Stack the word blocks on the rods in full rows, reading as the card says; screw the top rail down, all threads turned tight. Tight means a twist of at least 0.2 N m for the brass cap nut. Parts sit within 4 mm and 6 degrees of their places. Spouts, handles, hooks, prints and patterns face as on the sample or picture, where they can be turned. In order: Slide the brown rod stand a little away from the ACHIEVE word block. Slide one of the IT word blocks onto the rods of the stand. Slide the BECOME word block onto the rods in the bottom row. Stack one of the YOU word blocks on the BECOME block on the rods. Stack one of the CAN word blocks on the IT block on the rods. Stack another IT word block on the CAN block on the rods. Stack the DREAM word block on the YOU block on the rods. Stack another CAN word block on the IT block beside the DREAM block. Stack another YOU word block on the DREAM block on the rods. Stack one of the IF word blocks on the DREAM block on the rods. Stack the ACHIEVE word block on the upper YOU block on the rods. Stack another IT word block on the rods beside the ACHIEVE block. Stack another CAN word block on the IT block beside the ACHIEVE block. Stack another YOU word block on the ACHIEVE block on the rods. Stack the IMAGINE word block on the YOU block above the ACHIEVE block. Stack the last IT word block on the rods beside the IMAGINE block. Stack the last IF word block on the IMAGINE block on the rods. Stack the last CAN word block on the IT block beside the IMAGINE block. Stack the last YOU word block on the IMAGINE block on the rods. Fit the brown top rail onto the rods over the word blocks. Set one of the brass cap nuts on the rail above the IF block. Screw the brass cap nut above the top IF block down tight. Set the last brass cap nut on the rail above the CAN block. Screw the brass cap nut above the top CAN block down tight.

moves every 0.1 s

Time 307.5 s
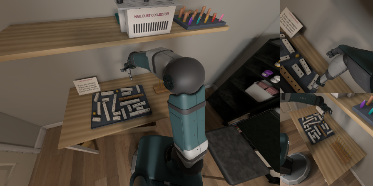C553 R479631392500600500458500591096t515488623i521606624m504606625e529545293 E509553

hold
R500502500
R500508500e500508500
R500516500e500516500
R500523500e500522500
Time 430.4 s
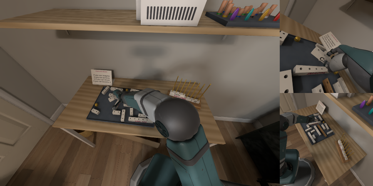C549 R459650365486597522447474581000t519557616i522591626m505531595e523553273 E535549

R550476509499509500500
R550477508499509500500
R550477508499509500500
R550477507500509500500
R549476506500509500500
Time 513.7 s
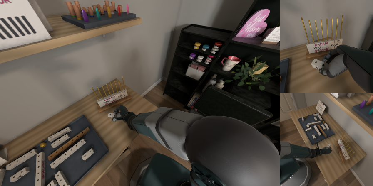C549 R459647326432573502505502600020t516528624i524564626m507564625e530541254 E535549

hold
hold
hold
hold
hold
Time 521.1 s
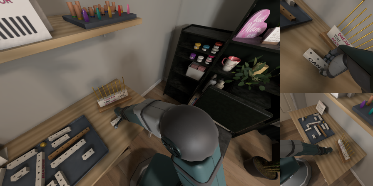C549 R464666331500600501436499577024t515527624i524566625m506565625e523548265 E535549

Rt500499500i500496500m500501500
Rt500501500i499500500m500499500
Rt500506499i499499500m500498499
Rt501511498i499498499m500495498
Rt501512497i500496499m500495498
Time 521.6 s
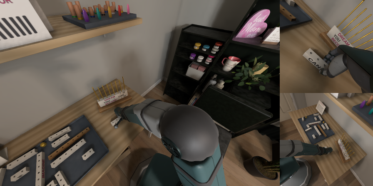C549 R464665331500600501436499577021t515528624i523564626m506564625e523548265 E535549

Rt501510497
Rt500510497i500494498m499494498
hold
hold
R500492500
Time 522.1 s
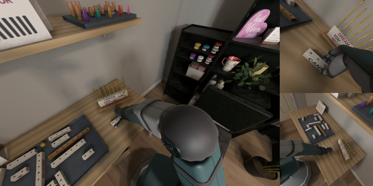C549 R464666331500600501436499577020t515529624i524563625m506563625e523548265 E535549

R500482502
R500472509500501500500
R501466517
R501460523501502499500
R502455527501502499500
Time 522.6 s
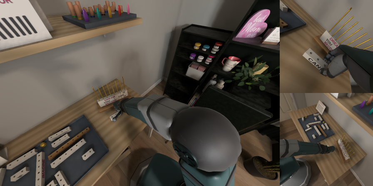C549 R464651337501600502437499578020t515528624i524563625m506563625e527544261 E535549

R502452528501503500500
R502452529501503500500
R502453529501503500500
R502453529501502499500
R503454528500502499500
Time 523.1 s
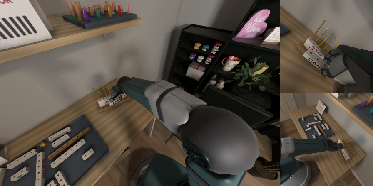C549 R465626352502600503441499581020t515528624i524563625m506563625e531543261 E535549

R503455527501502499500
R503461525501502500500
R503467523501502500500
R503471525501502500500
R504473529501502499500
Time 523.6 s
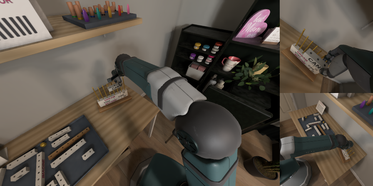C549 R466607365503600504444498583020t515528624i524563625m506563625e530546266 E535549

R504480533501502499500
R504486533501502500500
R505491532501502500500
R506495530501502500500
R504502521
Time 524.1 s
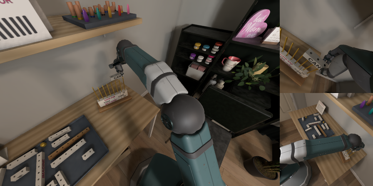C549 R468599380504600505446498584020t515528624i524563625m506563625e526556279 E535549

R503507512
R501506505501500500500
R501503502
R500502500
hold
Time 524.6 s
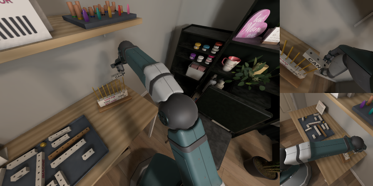C549 R469602385504600505447498585020t515528624i524563625m506563625e526558281 E535549

hold
hold
R500501500
R500503500499501500500
R500505500
R500505501
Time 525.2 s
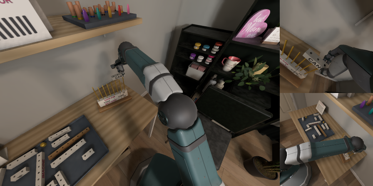C549 R469603385504600504448498585020t515528624i524563625m506563625e526558281 E535549

R501504500500501501500
R501504500
R500504500
R500505500499500500500
R500505500
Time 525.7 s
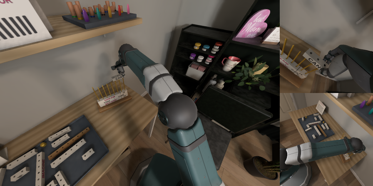C549 R469606385504600504449499586020t515528624i524563625m506563625e526558281 E535549

R500504500500500500500
hold
hold
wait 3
R501504500
R501508500
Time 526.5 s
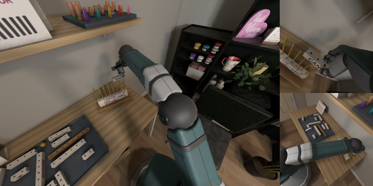C549 R469607386504600504449498586020t515528624i524563625m506563625e526558281 E535549

R501510500t502511497i499495499
R500508500
R500505500
hold
hold
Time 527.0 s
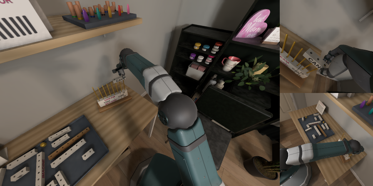C549 R469611386504600504449498586020t516529624i524563625m506563625e526558282 E535549

hold
R500505500t501509498i499495499
R500510500t500508498i499496499m500496499
R500513500500501501500
R501512500499502502500t500507499
R502512500498507504500t501507499i500497499
